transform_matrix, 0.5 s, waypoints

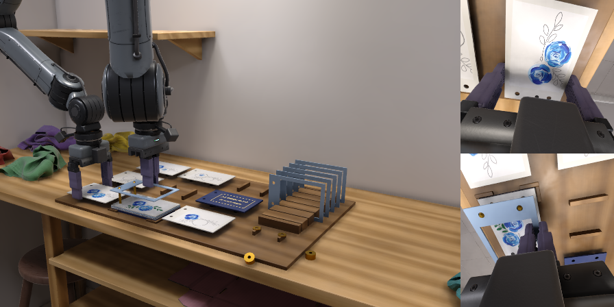R 191 87 68, 0 0 -100, 89 46 0, 8. L 79 214 29, 0 0 -100, -89 -46 0, 91. Base. Camera -214 -990 452, 49 83 -27, 86 -51 0
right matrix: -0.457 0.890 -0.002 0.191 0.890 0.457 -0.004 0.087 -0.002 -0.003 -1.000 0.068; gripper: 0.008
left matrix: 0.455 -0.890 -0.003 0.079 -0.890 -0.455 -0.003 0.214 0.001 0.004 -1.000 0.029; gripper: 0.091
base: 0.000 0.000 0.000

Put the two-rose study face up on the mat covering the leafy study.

right matrix: -0.464 0.886 0.006 0.192 0.886 0.464 -0.008 0.087 -0.010 0.001 -1.000 0.048; gripper: 0.000
left matrix: 0.455 -0.890 -0.003 0.079 -0.890 -0.455 -0.003 0.214 0.001 0.004 -1.000 0.033; gripper: 0.083
